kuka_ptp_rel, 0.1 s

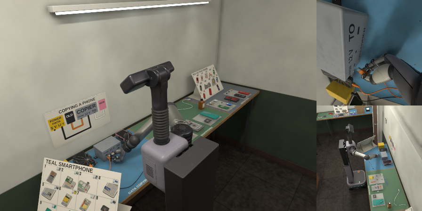R joints 96 42 48 103 23 3 66, 533 -13 48, 56 83 -5, -5 -3 -100, 3, tips 12 30 104, 20 44 105, 5 46 105, -9 36 47. Torso joints 813. Base. Camera -450 508 917, 63 -64 -44, -72 -69 -5

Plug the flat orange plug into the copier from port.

PTP_REL {A1 0.05, A2 -0.16, A3 -0.43, A4 -0.81, A5 -0.54, A6 -1.50, A7 -0.58}
GRIP(0.0)
